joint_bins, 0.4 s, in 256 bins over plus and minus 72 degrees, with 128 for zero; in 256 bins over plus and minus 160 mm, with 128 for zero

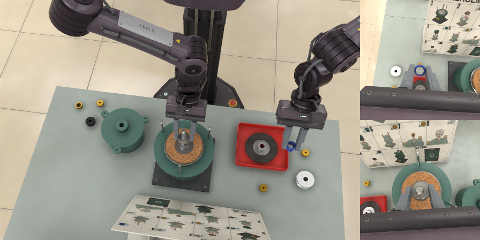R joints 100 5 -121 108 -64 -29 11, 454 6 233, 50 0 -87, 1 -100 0, 35. L joints 92 80 -98 128 -64 -25 -46, 471 297 320, 50 1 -86, 1 -100 0, 23. Torso joints 855. Base. Camera 842 75 1178, -42 -8 -90, -16 99 -2

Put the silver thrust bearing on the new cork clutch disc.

121 125 121 121 136 123 125 54 128 128 128 128 127 128 128 24 127 128 128 128
